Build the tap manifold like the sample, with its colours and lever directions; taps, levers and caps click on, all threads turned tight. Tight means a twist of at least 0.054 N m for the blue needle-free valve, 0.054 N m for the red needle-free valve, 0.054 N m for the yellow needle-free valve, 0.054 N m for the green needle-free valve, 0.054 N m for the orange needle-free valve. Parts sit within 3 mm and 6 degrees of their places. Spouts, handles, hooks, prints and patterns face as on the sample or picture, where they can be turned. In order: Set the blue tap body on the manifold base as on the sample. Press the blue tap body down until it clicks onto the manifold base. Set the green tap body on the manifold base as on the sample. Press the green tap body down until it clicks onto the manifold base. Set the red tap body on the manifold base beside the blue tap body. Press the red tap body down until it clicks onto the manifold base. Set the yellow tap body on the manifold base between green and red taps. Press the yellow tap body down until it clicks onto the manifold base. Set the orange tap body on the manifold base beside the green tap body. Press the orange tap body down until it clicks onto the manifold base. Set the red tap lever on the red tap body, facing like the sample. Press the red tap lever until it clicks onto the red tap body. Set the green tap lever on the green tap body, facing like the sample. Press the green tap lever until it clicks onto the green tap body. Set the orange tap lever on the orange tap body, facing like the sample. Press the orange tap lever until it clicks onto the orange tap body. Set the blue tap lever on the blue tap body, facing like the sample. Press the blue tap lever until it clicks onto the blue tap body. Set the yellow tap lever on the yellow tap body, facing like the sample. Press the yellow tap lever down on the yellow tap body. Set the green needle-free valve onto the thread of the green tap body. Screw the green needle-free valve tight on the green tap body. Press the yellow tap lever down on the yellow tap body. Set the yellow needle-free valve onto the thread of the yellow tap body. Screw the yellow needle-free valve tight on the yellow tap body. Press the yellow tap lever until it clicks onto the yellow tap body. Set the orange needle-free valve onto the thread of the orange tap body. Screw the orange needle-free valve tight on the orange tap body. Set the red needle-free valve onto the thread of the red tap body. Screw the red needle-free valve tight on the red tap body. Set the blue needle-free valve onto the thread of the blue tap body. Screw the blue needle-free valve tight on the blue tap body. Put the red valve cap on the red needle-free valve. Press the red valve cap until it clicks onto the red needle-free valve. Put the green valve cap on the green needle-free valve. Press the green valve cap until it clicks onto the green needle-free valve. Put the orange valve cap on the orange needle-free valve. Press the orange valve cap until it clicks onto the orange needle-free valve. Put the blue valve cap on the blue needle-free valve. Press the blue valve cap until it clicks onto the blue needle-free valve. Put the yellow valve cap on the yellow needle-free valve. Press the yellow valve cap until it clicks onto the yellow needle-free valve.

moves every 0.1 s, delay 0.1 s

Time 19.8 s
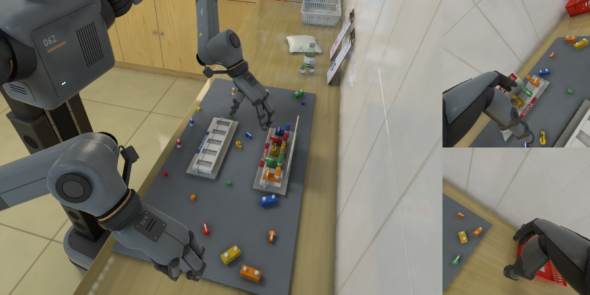C544 R486630310500600500593500463060t517509623i527585625m506585625r487540566e377611323 L527648429500600500419500559096t517512622i529395624m506394625r487460567e485562525

L509509470500512500500t500488501i499512500m500512500
L512514459500517500500t500488500i499511500m500512500
L514518453500519500500t500489500i499511500m500512500e516505455
L514521452499519499500t500488500i499511500m500512500e514507449
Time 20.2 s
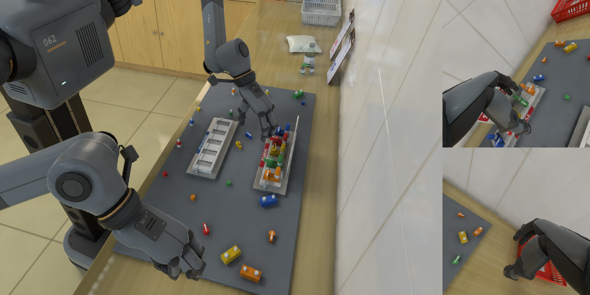C544 R486630310500600500593500463060t517509623i527585625m506585625r487540566e377611323 L531651417500600500430500572071t517498624i527410625m506409625r487460567e490564514

L514523453499519499500t500488500i499511500m500512500e510508445
L514525455500519500500t500489500i499510500m500510500e505509441
L514525457500517499500t500492500i500505500m500505500e502520448
L512525460499515498500t500498500i500503500m500503500e502538460
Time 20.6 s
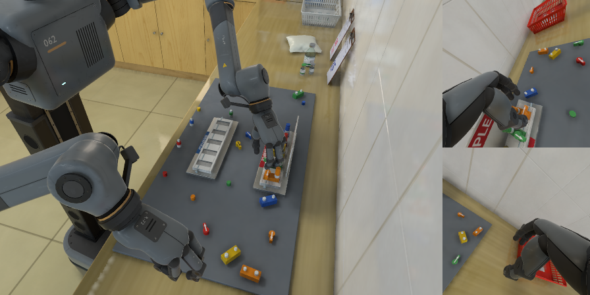C544 R486630310500600500593500463060t517509623i527585625m506585625r487540566e377611323 L536662397499600501453499589043t517483624i526424625m506424625r487460567e495567490

L509528471499511499500t500502500m500501500e501544473
L506527483499507500500t500493499i500506499m500505499r500500499e497535480
L503519493500504499500t500498500i500501500m500501500r500500501e497521489
L501510498t500492498i500503499m500503499r500500499
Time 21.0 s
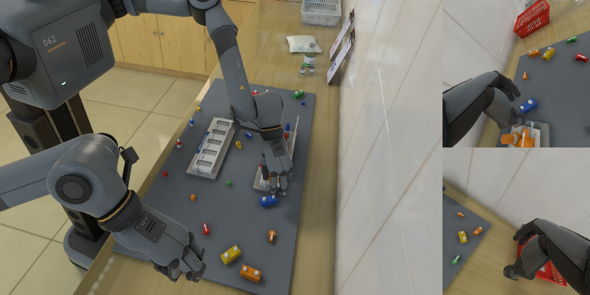C544 R486630309500600500593500463060t517509623i527585625m506585625r487540566e377611323 L540673384499600500469500595036t517480624i526428625m506428624r487460566e494583476

L500504500t500502500i500498500m500498500r500500501
L499502500
hold
hold
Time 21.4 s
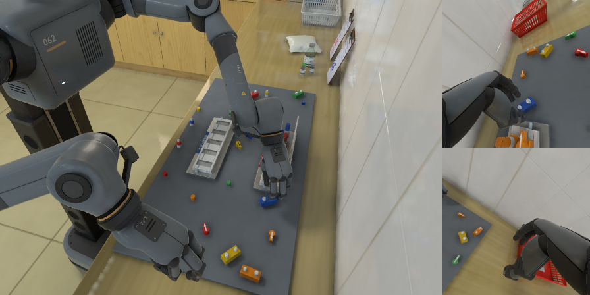C544 R486630310500600500593500463060t517509623i527585625m506585625r487540566e377611323 L540676383500600500471500596033t517478623i526428624m506428624r487460567e494586475

L499499499
L498499498499500501500
L497500497
L497500497
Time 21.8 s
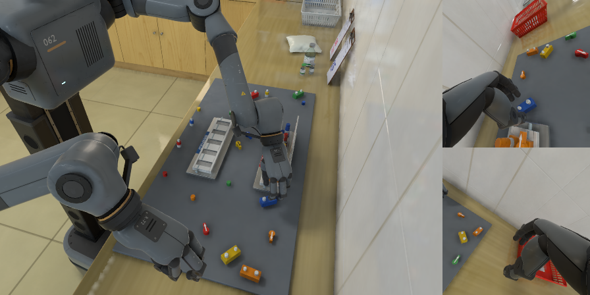C544 R486630310500600500593500463060t517509623i527585625m506585625r487540566e377611323 L540676383500600499471501596035t517479623i526428624m506427624r487460567e494586475

L498500498
hold
hold
L500502500500501500500
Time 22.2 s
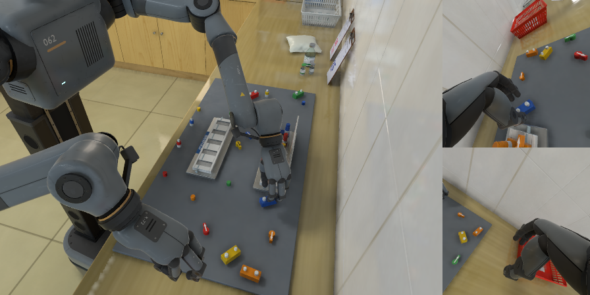C544 R486630310500600500593500463060t517509623i527585625m506585625r487540566e377611323 L539676382499600499471501596035t517479623i526428624m506427624r487460567e494586475

L500505498
L501510498
L501513498
L500513499
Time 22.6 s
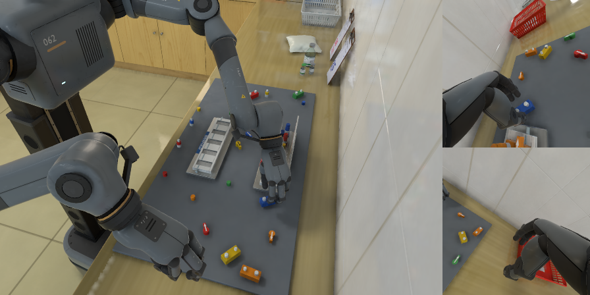C544 R486630310500600500593500463060t517509623i527585625m506585625r487540566e377611323 L539678381499600499472501596035t517479623i526428624m506427624r487460567e493589473

L500512500t500497500i500502500m500502500
L500509500t500495500i500504500m500504500
L500505500
Lt500496500i500504500m500504500
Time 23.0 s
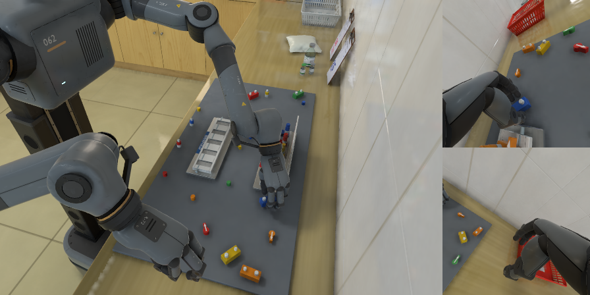C544 R486630310500600500593500463060t517509623i527585625m506585625r487540566e377611323 L539684381499600499471501596031t517477623i526429624m506429624r487460567e492593472

L500501500t500497500i500504500m500504500
Lt500497500i500504500m500504500
Lt500497500i500504500m500504500
Lt500496500i500504500m500504500
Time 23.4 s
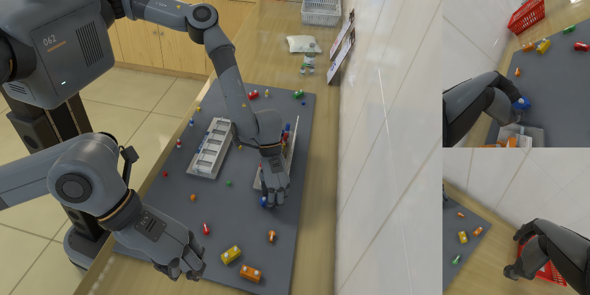C544 R486630310500600500593500463060t517509623i527585625m506585625r487540566e377611323 L540684381499600499471501596022t517473623i525434624m506434624r487460567e492594472

L499499500t500501500i500499500m500504500
L499496501t500497500i500501500m500500499r500500499
L499490502t500493498i500503499m500501499r500500497
L498480508500501500500t501488497i500505499m500503499e506480512
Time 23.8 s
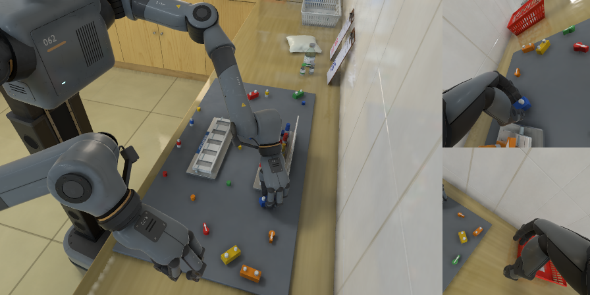C544 R486630310500600500593500463060t517509623i527585625m506585625r487540566e377611323 L539684381499600499472501596020t517473624i525435625m506436624r487460567e492593472

L495472515500503500500t501490497m500504499r500500497e508473521
L491470525500505501500i500506498m500506498r500500497e508470532
L487474534500507501500t501491498r500500497
L484484542500508501500r500500497
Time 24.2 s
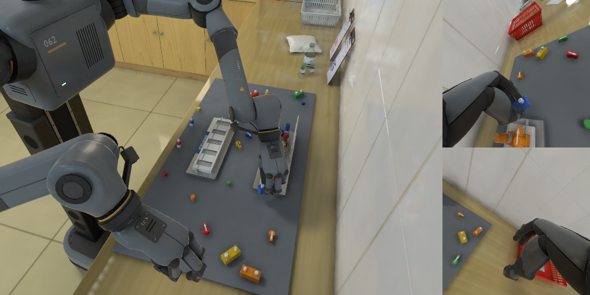C544 R486630309500600500593500463060t517509623i527585625m506585625r487540566e377611323 L537673387499600499476501597017t517470623i525436625m506436624r487460563e495583481

L482493546500509500500r500500497
L481499548500509500500
L481501549500510501500i500505499r500499497
L481502550500510501500e490497545
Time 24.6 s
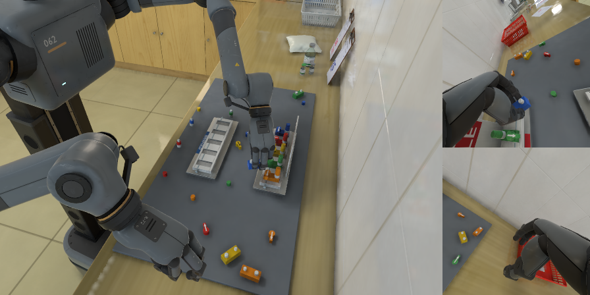C544 R486630310500600500593500463060t517509623i527585625m506585625r487540566e377611323 L530669406500600499488501599017t517471623i525437624m506437624r487460559e495576501

L481502550500510501500
L481503549501510501500r500499499
L481503549501510501500
L481503549500510500500
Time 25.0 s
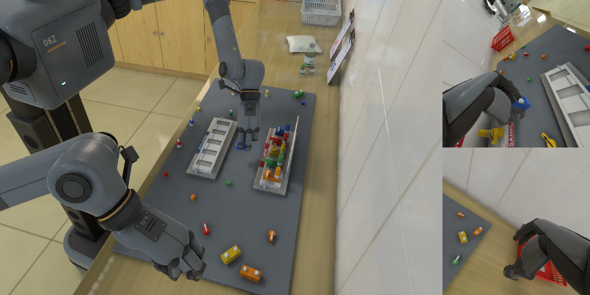C544 R486630310500600500593500463060t517509623i527585625m506585625r487540566e377611323 L522669427500600498502502600017t517471623i525436624m506436624r487458557e490576520

L481504549500510500500
L481505549501509501500
L482505549501509501500e479493526
L483506547500509500500
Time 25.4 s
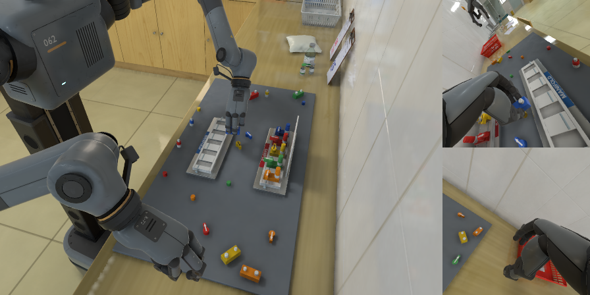C544 R486630310500600500593500463060t517509623i527585625m506585625r487540566e377611323 L514671448500600499516501599017t517471623i525436624m506436624r487458557e480575535

L485506541500509500500
L489506530501506501500
L493504518501504501500
L497502508
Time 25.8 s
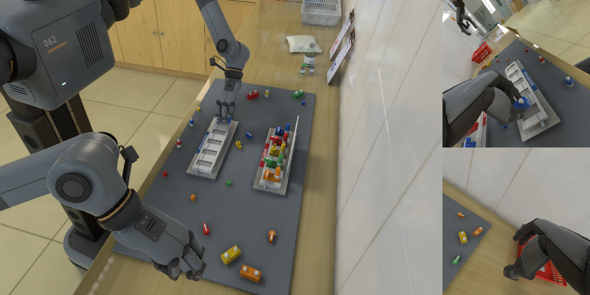C544 R486630310500600500593500463060t517509623i527585625m506585625r487540566e377611323 L508673465500600499528501596017t517471623i525436624m506436624r487458557e473573544

hold
hold
hold
L500502500
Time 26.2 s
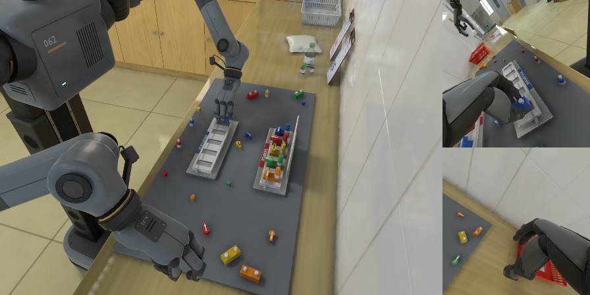C544 R486630310500600500593500463060t517509623i527585625m506585625r487540566e377611323 L507674467500600499530501596017t517471623i525436624m506436624r487458557e472573544

L500505500
L500508499499500501500
L500508499
L501507500
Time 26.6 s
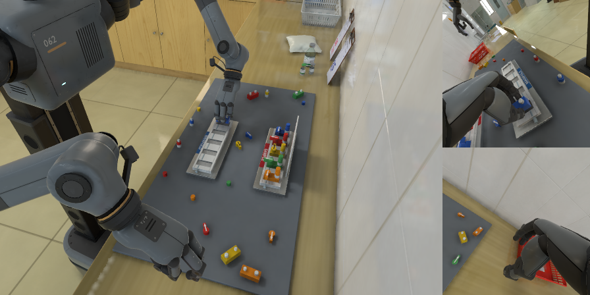C544 R486630310500600500593500463060t517509623i527585625m506585625r487540566e377611323 L507676467499600499530502596017t517471623i525436624m506436624r487458557e473574544

L500507500
L500506500
L500504500
hold
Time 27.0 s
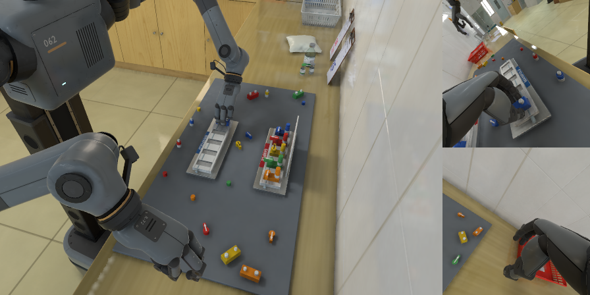C544 R486630310500600500593500463060t517509623i527585625m506585625r487540566e377611323 L508679467499600498529502596017t517471624i525437624m506437624r487458557e474576543

hold
Lt501495499i500502500m500502500
Lt500499500i500501500m500501500
Lt500501500i500499500m500499500
Lt500502500i500498500m500498500
Lt500502500i500497500m500497500
Lt500503500i500497500m500497500
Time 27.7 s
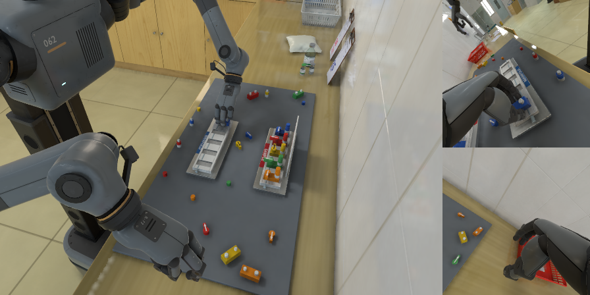C544 R486630310500600500593500463060t517509623i527585625m506585625r487540566e377611323 L508679467499600498529502596021t517473624i525435625m506435624r487458557e474576543

hold
Li500498500m500498500r500501505
hold
Lr500501505
L500497500t500502500i500498500m500498500r500501505
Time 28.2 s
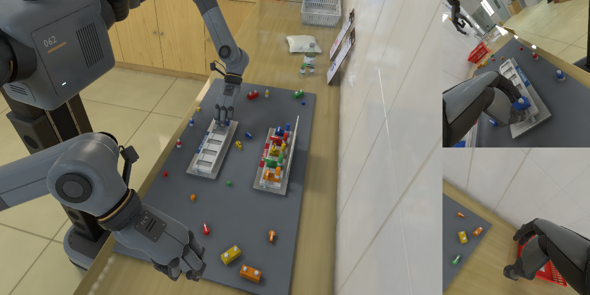C544 R486630310500600500593500463060t517509623i527585625m506585625r487540566e377611323 L508679467499600498529502596027t517475624i525432625m506432624r487459561e474576543

L500492500m500498500r500501505
L500488499
L499485498
L497487493500501500500
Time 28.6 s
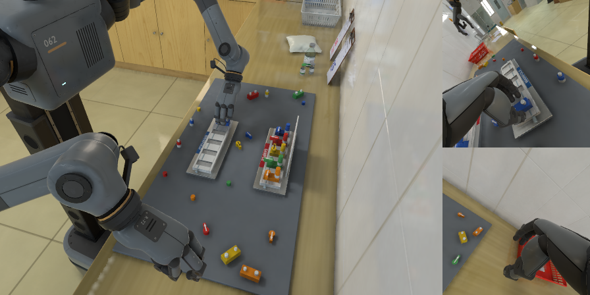C544 R486630310500600500593500463060t517509623i527585625m506585625r487540566e377611323 L508677467499600498530502596030t517477624i526430625m506430625r487460566e473575543

L496494487
L496500485501501499500
L497505488
L499508493
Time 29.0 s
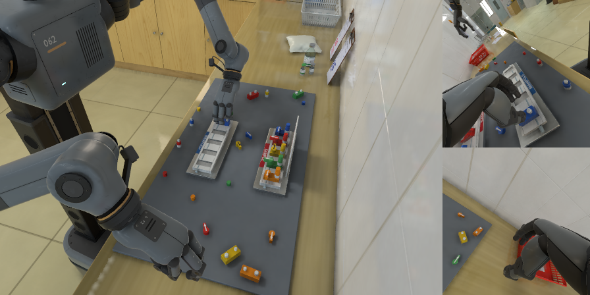C544 R486630310500600500593500463060t517509623i527585625m506585625r487540566e377611323 L506673463500600499531501595031t517477624i526430625m506430625r487460567e474574543

L500510498
L502511501
L502510501e505502495
L502513501500501500500
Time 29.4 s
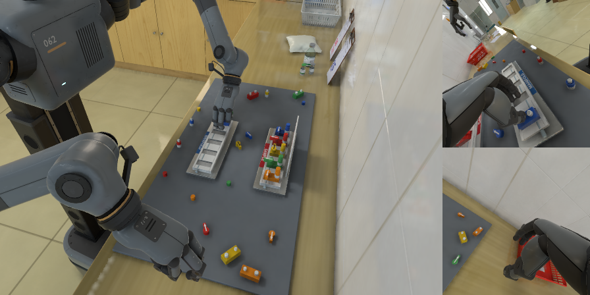C544 R486630310500600500593500463060t517509623i527585625m506585625r487540566e377611323 L506676461500600499531501595030t518477624i526430625m506430625r487460567e475576541

L503514501t498500500
L502515501t497500500
L502515501
Lt495501501
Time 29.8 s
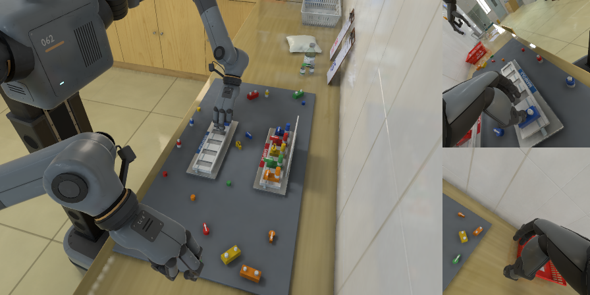C544 R485630310500600500593500463060t517509623i527585625m506585625r487540566e377611323 L507677461501600501531499595030t520477623i526430625m506430625r487460567e477576540

hold
Lt494501501
L501512501t493509501i501493500m500493500
L500509501t492516501i501488500m500488500
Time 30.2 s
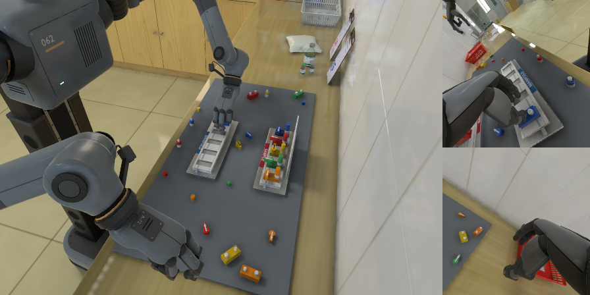C544 R485629310500600500593500463060t517509623i527585625m506585625r487540566e377611323 L507677461501600502531498595030t520476623i526430625m506430625r487460567e477576540

L500502502497499501500t492522500i501487500m500487500
L502492504497498501500t493523500
L509485509498492500500t496519498
L518481515499482500500t502501500
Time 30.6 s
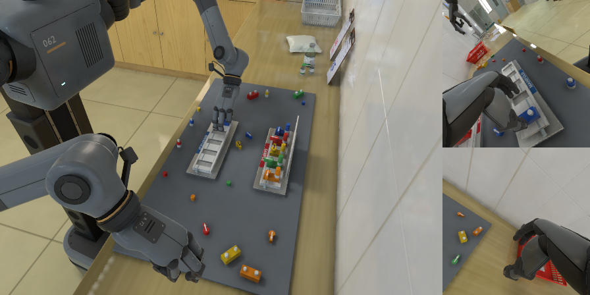C544 R486630309500600500593500463060t517509623i527585625m506585625r487540566e377611323 L507676461500600500530500596062t513495624i527416625m506416625r487460567e475575541

L528484522499472500500t504493500
L537489526499466500500t504491501
L542494530500463500500t503495500
L543496530500463500500
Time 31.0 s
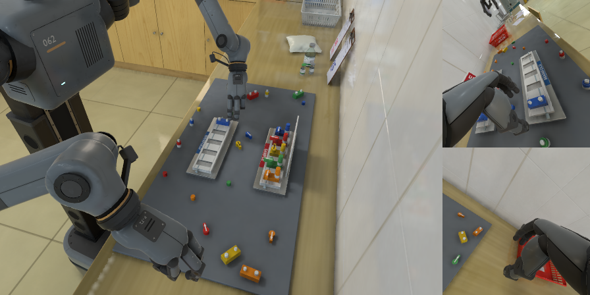C544 R486630309500600500593500463060t517509623i527585625m506585625r487540566e377611323 L518669470500600499492501600062t515494623i527415625m506415625r487460567e469570546

L540497529500464500500
L536497527500467500500e497495501
L534498524500469499500e498501502
L535500524500469499500e498510504
